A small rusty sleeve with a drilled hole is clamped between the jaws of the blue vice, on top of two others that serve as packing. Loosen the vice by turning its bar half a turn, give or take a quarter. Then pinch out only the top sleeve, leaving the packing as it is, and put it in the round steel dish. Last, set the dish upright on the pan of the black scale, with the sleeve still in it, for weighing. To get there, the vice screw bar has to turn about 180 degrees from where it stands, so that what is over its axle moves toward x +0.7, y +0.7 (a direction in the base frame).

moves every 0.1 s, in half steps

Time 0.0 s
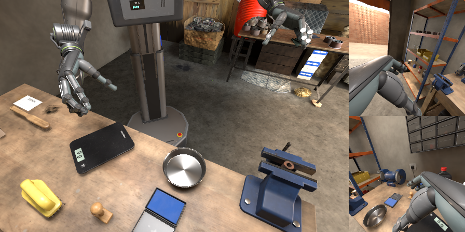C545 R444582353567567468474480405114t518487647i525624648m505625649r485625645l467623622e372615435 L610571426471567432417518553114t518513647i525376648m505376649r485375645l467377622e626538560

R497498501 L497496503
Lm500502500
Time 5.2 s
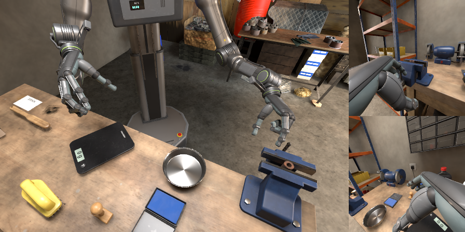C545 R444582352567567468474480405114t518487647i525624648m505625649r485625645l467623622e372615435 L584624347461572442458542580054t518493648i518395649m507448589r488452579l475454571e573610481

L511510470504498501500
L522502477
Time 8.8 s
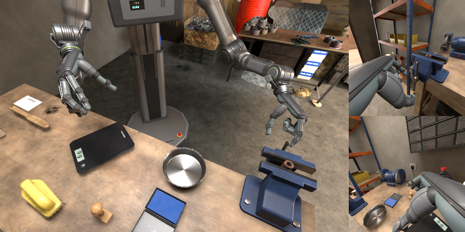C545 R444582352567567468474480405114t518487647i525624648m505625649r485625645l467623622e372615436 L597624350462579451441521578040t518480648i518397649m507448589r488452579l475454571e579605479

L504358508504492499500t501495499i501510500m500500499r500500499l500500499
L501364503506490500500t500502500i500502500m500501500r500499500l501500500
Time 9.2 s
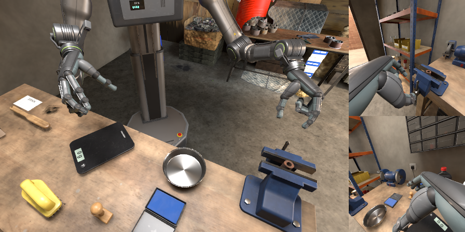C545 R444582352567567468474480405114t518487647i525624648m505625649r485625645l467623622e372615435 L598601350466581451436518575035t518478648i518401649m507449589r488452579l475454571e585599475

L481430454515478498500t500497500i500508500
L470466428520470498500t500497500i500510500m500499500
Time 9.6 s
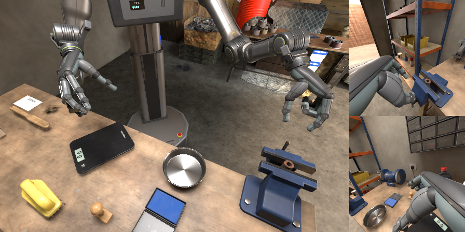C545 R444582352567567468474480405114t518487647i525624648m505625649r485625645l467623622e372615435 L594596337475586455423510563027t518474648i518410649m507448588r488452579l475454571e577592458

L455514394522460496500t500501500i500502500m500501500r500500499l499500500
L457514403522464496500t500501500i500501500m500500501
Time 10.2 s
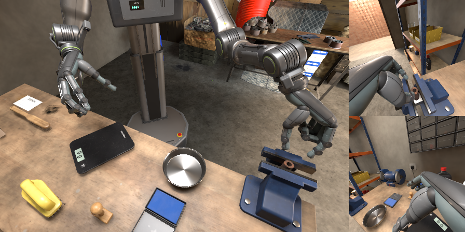C545 R443582352567567468474480405114t518487647i525624648m505625649r485625645l467623622e372615436 L586599317487592464410504543025t518474648i518414649m507448588r488452578l474454571e558574433

hold
hold
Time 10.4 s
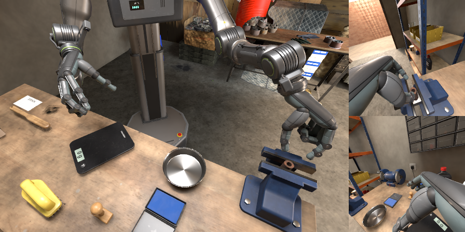C545 R443582352567567468474480405114t518487647i525624648m505625649r485625645l467623622e372615436 L585600317488593464409504542025t517474648i518414649m507448588r488452578l474454571e557573432

hold
L500506500
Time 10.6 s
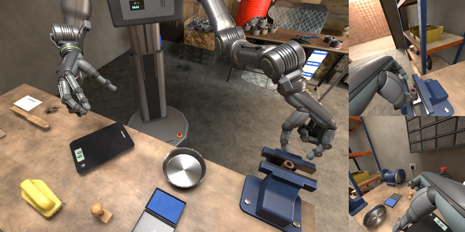C545 R443582352567567468474480405114t518487647i525624648m505625649r485625645l467623622e372615436 L585600317488593464409504542025t517474648i518414649m507448588r488452578l474454571e556572431

L499516497
L498532493
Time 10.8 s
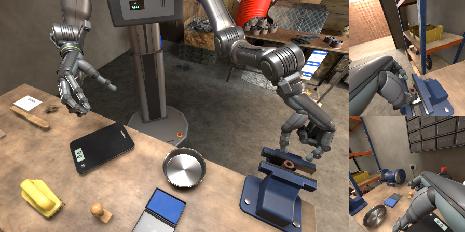C545 R443582352567567468474480405114t518487647i525624648m505625649r485625645l467623622e372615436 L585602316488593464409504542025t517474648i518414649m507448588r488452578l474454571e556572431

L496544492501500498500
L496546492
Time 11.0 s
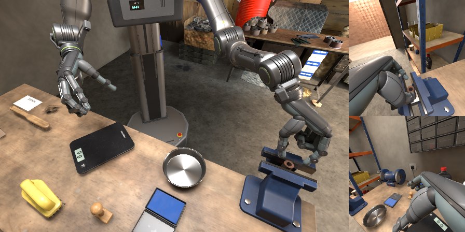C545 R443582352567567468474480405114t518487647i525624648m505625649r485625645l467623622e372615436 L584606315488593465409504542025t517474648i518414649m507448588r488452578l474454571e555572431

L497542495
L499534497
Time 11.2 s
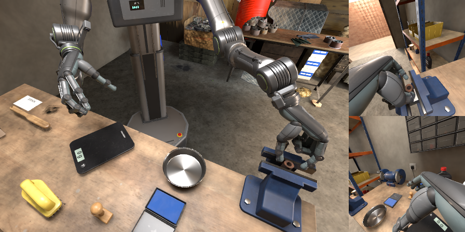C545 R443582352567567468474480405114t518487647i525624648m505625649r485625645l467623622e372615436 L584610314488593465409505542025t517474648i518414649m507448588r488452578l474454571e554572430

L498528499
L499518502
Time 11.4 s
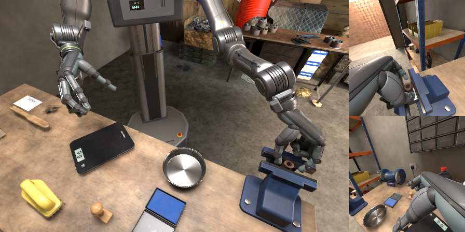C545 R444582352567567468474480405114t518487647i525624648m505625649r485625645l467623622e372615436 L584613314488593465409505542025t517474648i518414649m507448588r488452578l474454571e554572430

L499510502
L501504504
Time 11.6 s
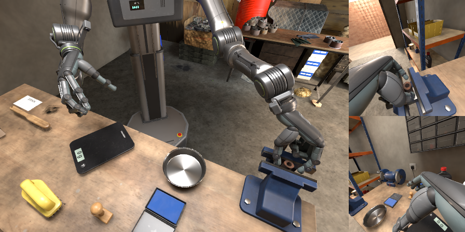C545 R444582352567567468474480405114t518487647i525624648m505625649r485625645l467623622e372615436 L584613313488593465409505542025t517474648i518414649m507448588r488452578l474454571e554572430

hold
hold
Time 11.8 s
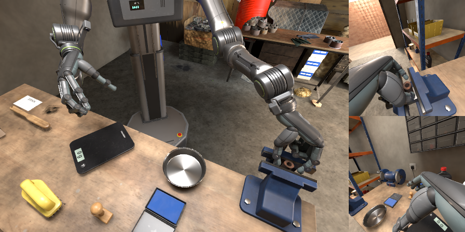C545 R443582352567567468474480405114t518487647i525624648m505625649r485625645l467623622e372615436 L584614313489593465409505542025t517474648i518414649m507448588r488452578l474454571e553572430

Lt501498500i500501500
Lt501495500i500505500
Lt500495500
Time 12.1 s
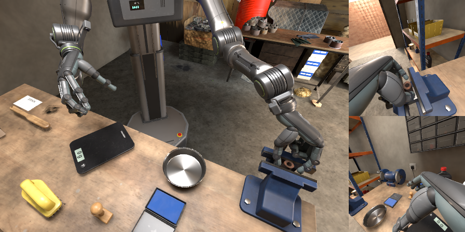C545 R443582352567567468474480405114t518487647i525624648m505625649r485625645l467623622e372615436 L584614314489593465409505542023t518472648i518416649m507448588r488452578l474454571e553572430

Lt500495500i500505500
Lt500496500i500505500
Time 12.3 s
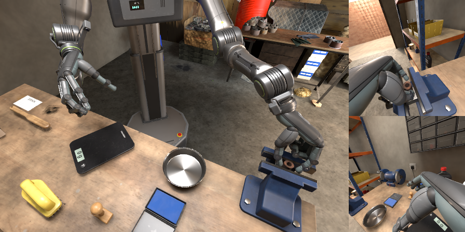C545 R443582352567567468474480405114t518487647i525624648m505625649r485625645l467623622e372615436 L584614314489593465409505542018t518469648i518419649m507448588r488452578l474454571e553572430

Lt500496500i500505500
Lt500496500i500505500
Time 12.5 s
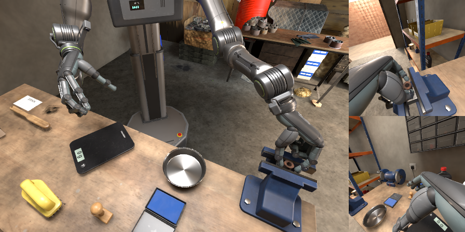C545 R443582352567567468474480405114t518487647i525624648m505625649r485625645l467623622e372615436 L584614314489593465409505542014t518467648i518422649m507448589r488452578l474454571e553572430

Lt500496500i500505500
Lt500496500i500505500
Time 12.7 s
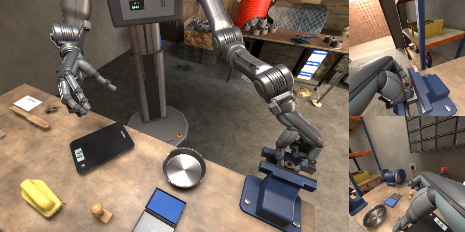C545 R443582352567567468474480405114t518487647i525624648m505625649r485625645l467623622e372615436 L584614314489593465409505542011t518465648i519424649m507448589r488452578l474454571e553572430

Lt500499499i500502499
Lt500495498i500506498m500500498r500500499l501500499
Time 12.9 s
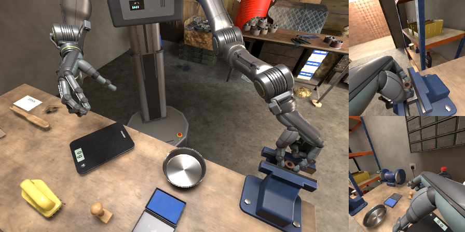C545 R443582352567567468474480405114t518487647i525624648m505625649r485625645l467623622e372615436 L584614314489593465409505542010t518465648i518425650m507448589r488452578l474454571e553572430

Lt500491497i501509497m500500496r500500496l501500497
Lt501489497i502510497
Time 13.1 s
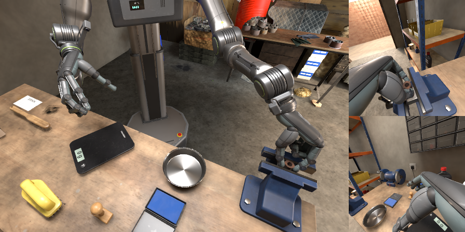C545 R443582352567567468474480405114t518487647i525624648m505625649r485625645l467623622e372615436 L584614314489593465409505542010t518465648i518426649m507448588r488452578l475454570e553572430

Lm500500496r500500496l501500497
Li501510497m500500496r500500497l501499497
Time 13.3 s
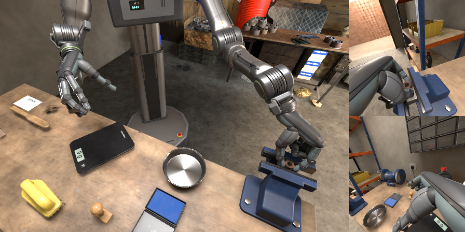C545 R443582352567567468474480405114t518487647i525624648m505625649r485625645l467623622e372615436 L584614313489593465409505542009t518464647i519427649m507448585r489452575l475454568e553572430

Lt501489497m500500496r500500497l501499497
Lm500500496r500499497l500500497
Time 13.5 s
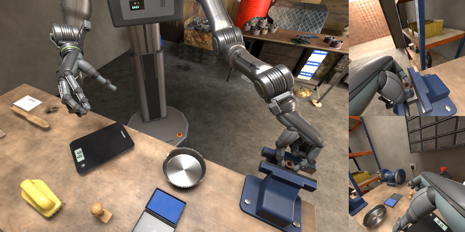C545 R443582352567567468474480405114t518487647i525624648m505625649r485625645l467623622e372615436 L584614313489593465409505542009t518464647i518427649m508448582r489452572l475453565e553572430

Lm500500496r500499497l500500497
Li502511497m500500496r499499497
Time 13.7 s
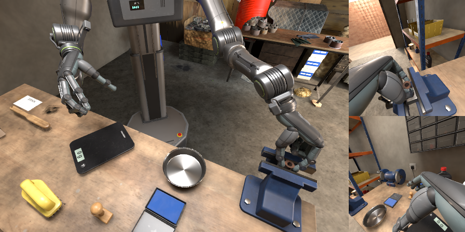C545 R443582352567567468474480405114t518487647i525624648m505625649r485625645l467623622e372615436 L584614313489593465409505542009t518464647i518427649m508448579r489452570l475453564e553572430

Lm500500497r499499497l500499498
Lm500499497
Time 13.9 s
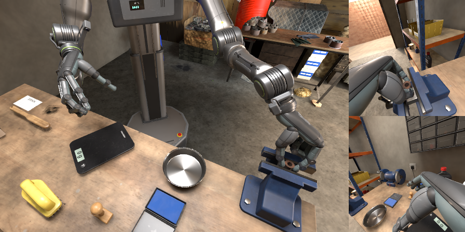C545 R443582352567567468474480405114t518487647i525624648m505625649r485625645l467623622e372615436 L584614313489593465409505542009t518464647i519427649m508448577r488451569l475452562e553572430

hold
Lr500498499l500499499
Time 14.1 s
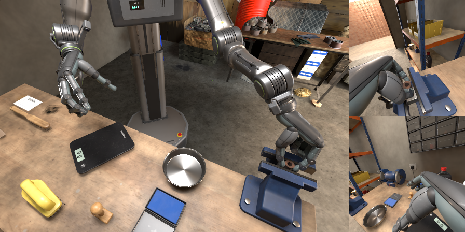C545 R443582352567567468474480405114t518487647i525624648m505625649r485625645l467623622e372615436 L584614314489593465409505542009t518464647i519427649m508447575r488451568l474452562e553572430

L500496506
hold
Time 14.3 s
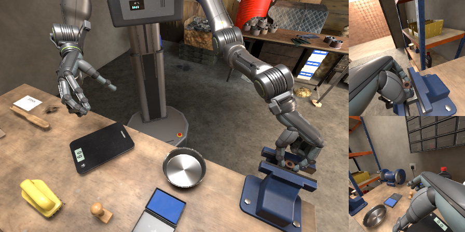C545 R443582352567567468474480405114t518487647i525624648m505625649r485625645l467623622e372615436 L584614314489593465409505542009t518464647i519426649m508447575r488449567l474451561e553572430

hold
hold
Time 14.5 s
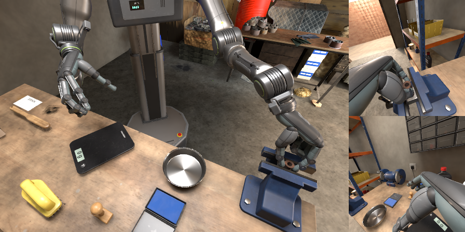C545 R443582352567567468474481405114t518487647i525624648m505625649r485625645l467623622e372615436 L584614314489593465409505542009t518464647i519426649m508447575r488449567l474451561e553573431

Rt500503501i500497501m500497500r500497500l500498501 L501494504
Rt500507501i500493501m500493500r500493500l500495503 L501488504
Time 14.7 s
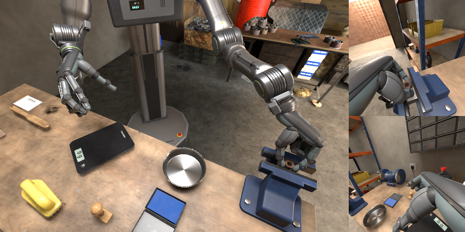C545 R443582352567567468474480405114t518489647i525622649m505623649r485623645l467621623e372615436 L584614314489593465409505542009t518464647i519426649m508447575r488449567l474451561e553573431

Rt500510501i500490501m500490500r500490500l500493504 L501480504
Rt500510500i500490500m500489500r500490500l500493503 L501470504
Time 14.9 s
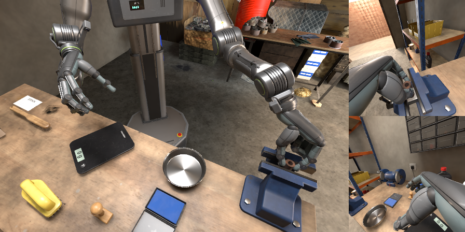C545 R443582352567567468474480405101t518496648i525614650m505616649r485616645l467617626e372615436 L584612314489593464409505542009t518464647i519427649m508447575r488449567l474451561e554572431

Rt500510500i500491499m500490500r500490500l501493503 L501460504
Rt500510500i500491500m500490500r500490500l500494503 L496452505500502500500
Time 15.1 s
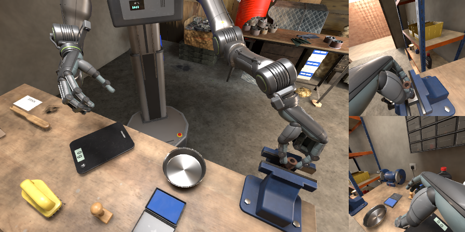C545 R444582352567567468474480405088t518503648i525608649m505609649r485610645l468610629e372615436 L584609314489593464409505542009t518464647i519427649m508447575r488449567l474451561e554572430

Rt500510500i500490500m500490500r500490500l500494502 L484450505500510500500
Rt500511500i500490500m500489500r500489500l500492501 L469454507500518500500
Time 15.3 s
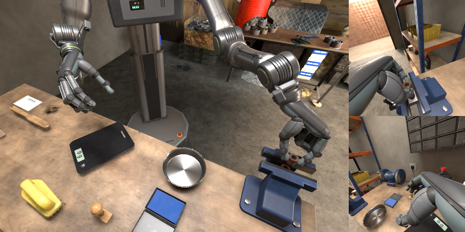C545 R444582352567567468474480405075t518509648i525601650m505602649r485603645l467606630e372615436 L583604314488593465411505545009t518464647i519427649m508447575r488449567l474451561e554572430

Rt500510500i500490500m500489500r500489500l500491500 L443464509499532502500
Rt500509500i500490500m500489500r500489500l500490500 L421478513499544502500
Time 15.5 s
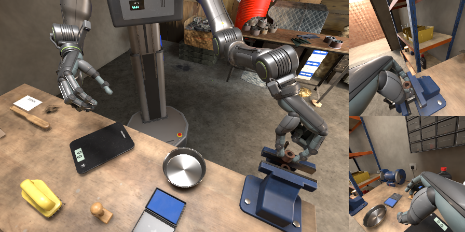C545 R444582352567567468474481405062t518516648i525595649m505595649r485595645l467599630e372615436 L577601315484593466416505553009t518464647i519427649m508447575r488449567l474451561e554573431

Rt500509500i500489500m500489500r500490500l500491500 L399490515499556502500
Rt500509500i500489500m500489500r500490500l500490500 L389498514500562500500
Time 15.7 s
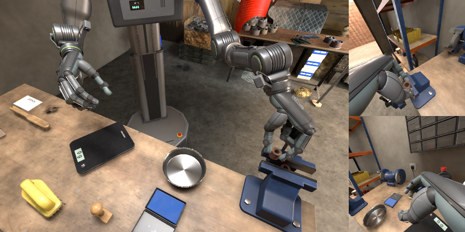C545 R443582352567567468474481405049t518521648i525588650m505588649r485589645l467593630e372615436 L568601316478593470426505567009t518464647i519427649m508447575r488449567l474451561e553577433

Rt500510500i500494500m500494500l500490500 L383502514500566500500
Rt500509500i500494500m500495500r500495500l500496500 L383504514499568502500
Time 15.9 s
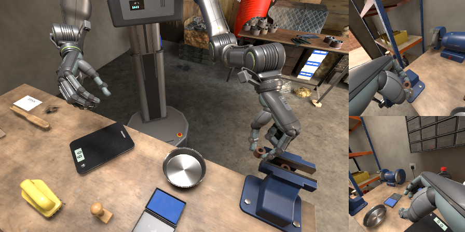C545 R443582352567567468474480405040t518526648i525584650m505584649r485585645l467587630e372615436 L560601317475593473437505577009t518464647i519427649m508447575r488449567l474451561e551580434

Rt500504500m500496500r500496500l500496500 L380506515499568502500
Rt500500499i500498500m500499500l500497500 L381508513499566502500
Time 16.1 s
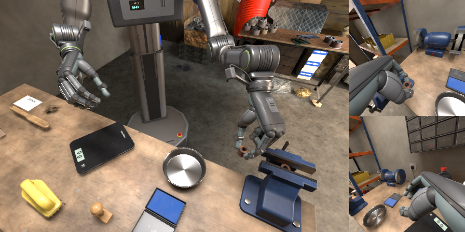C545 R443582352567567468474480405033t518530648i525580650m505581649r485581645l467585630e372615436 L546602319469593481458505591009t518464647i519427649m508447575r488449567l474451561e549581435

Rt500507498i500495499m500498499 L383518514499562502500
Rt500501500i500499500m500499500l500499500 L383532514499560502500
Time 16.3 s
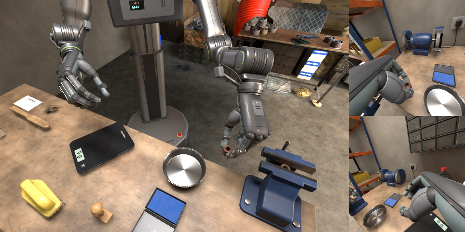C545 R443582352567567468474480405031t518531647i525579649m505581649r485581645l467583630e372615436 L538603320466593485472505596009t518464647i519427649m508447575r488449567l474451561e546582435

Rt500503500i500498500m500499500 L387550513499556502500
Rt501508499i500496499m500497500 L391564514499550502500
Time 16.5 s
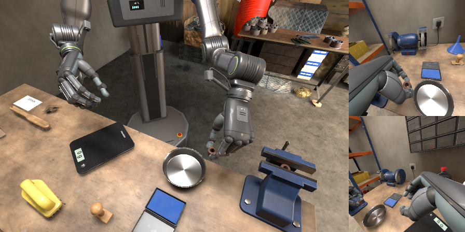C545 R443582352567567468474480405028t518533648i525578649m505580649r485581645l467583630e372615436 L525609321464593493493505600009t518464647i519427649m508447575r488449567l474451561e543582434

Rt500499500i500501500m499500500 L402568514499544502500
Rm500501500 L415564511499536502500
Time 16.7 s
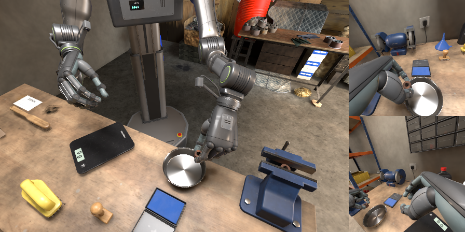C545 R443582352567567468474480405022t519537647i525576649m505578649r485581645l467583630e372615436 L519614322463593497503505600009t518464647i519427649m508447575r488449567l474451561e539582434

L436550510499528502500
L458534508499518502500
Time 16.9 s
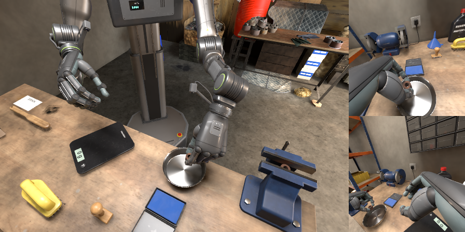C545 R443582352567567468474480405030t518532648i525579649m505580649r485581645l467583630e372615436 L511620323463593501514505599009t518464647i519427649m508447575r488449567l474451561e537582433

L479516506
hold
